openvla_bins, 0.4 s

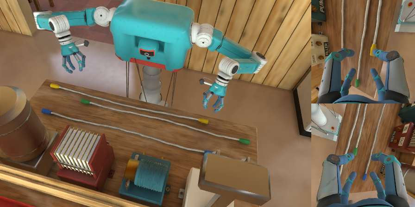R -388 -174 1116, 20 86 48, -65 48 -59, 56, tips 0 -36 123, 33 0 123, 0 33 123, -33 0 123. L 272 13 1127, -29 85 44, -59 -52 62, 60, tips 0 38 123, 35 0 123, 0 -35 123, -35 0 123. Base. Camera 1011, 5 -62 -78

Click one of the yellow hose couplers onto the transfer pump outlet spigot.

80 134 176 142 128 177 115 128 125 130 142 128 132 128 142 132 114 128 132 105 129 137 138 148 104 115 128 126 129 134 128 129 128 122 129 122 128 129 128 128 128
